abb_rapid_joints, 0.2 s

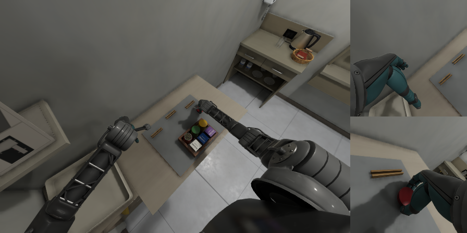R joints 3 31 -1 62 1 -42 55, 465 -578 27, 0 0 -100, 64 -76 0, 56, tips 15 12 124, 24 83 125, 6 83 125, -10 40 63. L joints 62 18 -77 102 30 -85 68, 517 -50 357, 0 0 -100, -98 18 0, 96, tips 15 12 123, 21 -106 124, 4 -106 125, -13 -107 122. Torso joints 561. Base. Camera 207 -45 926, 34 -33 -88, -69 -72 0
T_ROB_R: MoveAbsJ [2.7,30.8,-1.2,61.9,1.1,-41.6,55.2], vmax, fine, tool0;
T_ROB_R: g_MoveTo 56.5;
T_ROB_R: Set_thumb [15.2,11.9,124.4];
T_ROB_R: Set_index [23.7,83.4,125.2];
T_ROB_R: Set_middle [6.3,83.5,125.1];
T_ROB_R: Set_ring [-9.9,40.4,63.2];
T_ROB_L: MoveAbsJ [61.7,18.0,-76.5,102.3,30.1,-85.0,67.6], vmax, fine, tool0;
T_ROB_L: g_MoveTo 96.0;
T_ROB_L: Set_thumb [15.1,12.0,123.1];
T_ROB_L: Set_index [21.1,-105.7,124.2];
T_ROB_L: Set_middle [4.0,-106.3,125.3];
T_ROB_L: Set_ring [-12.5,-106.9,121.6];
Set_torso [560.9];
Set_base [0.0,0.0,0.0];

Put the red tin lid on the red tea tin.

T_ROB_R: MoveAbsJ [2.8,30.8,-1.3,61.8,1.0,-41.5,55.3], vmax, fine, tool0;
T_ROB_R: g_MoveTo 40.2;
T_ROB_R: Set_thumb [15.2,21.0,123.5];
T_ROB_R: Set_index [23.7,78.4,125.2];
T_ROB_R: Set_middle [6.3,78.5,124.0];
T_ROB_R: Set_ring [-9.9,40.4,60.2];
Set_base [-0.2,0.0,0.0];
